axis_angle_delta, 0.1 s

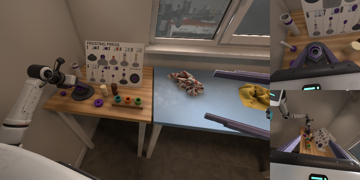R 417 -119 293, 20 97 -15, 90 -12 43, 128. L 503 537 67, 61 13 -78, 21 -98 0, 72. Base. Camera 148 28 499, 69 25 -68, 34 -94 0

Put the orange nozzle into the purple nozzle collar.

right position: 0.0 0.0 0.0
left position: -0.5 -0.2 1.0
base: 0.0 0.0 0.0
